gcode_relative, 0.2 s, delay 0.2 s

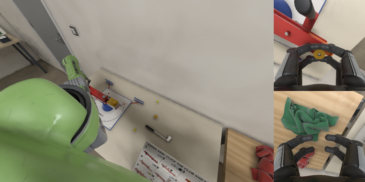R 227 -643 196, 0 0 -100, -31 95 0, 28, tips 18 -22 130, 18 22 130, -18 22 130, -18 -22 130. L 365 733 162, -1 -1 -100, -48 88 -1, 0, tips 18 5 130, 18 -5 130, -18 -5 130, -18 5 130. Base. Camera 97 39 846, 52 31 -79, 51 -86 0

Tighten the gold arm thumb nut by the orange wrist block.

T1 G91 G1 X0.0 Y0.0 Z0.0 A0.0 B0.0 C0.0 S28.4
T2 G91 G1 X0.0 Y0.0 Z0.0 A0.4 B-0.4 C-7.9 S0.0
